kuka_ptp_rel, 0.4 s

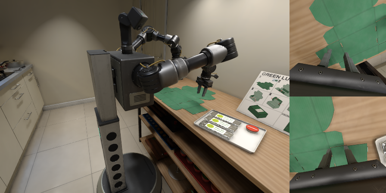R joints 109 14 -114 86 -65 21 -15, 578 -104 82, 1 12 -99, -2 -99 -12, 40. L joints 124 23 -127 92 -61 36 -60, 565 208 160, -4 -11 -99, -62 -78 11, 40. Torso joints 684. Base. Camera -210 -781 499, 39 82 -42, 90 -43 -1

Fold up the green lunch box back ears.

R: PTP_REL {A1 -0.10, A2 0.04, A3 -0.02, A4 0.07, A5 0.07, A6 -0.13, A7 0.03}
L: PTP_REL {A1 -6.67, A2 3.94, A3 1.31, A4 -1.21, A5 0.17, A6 -7.24, A7 24.34}
SET_torso({t1 1.1})
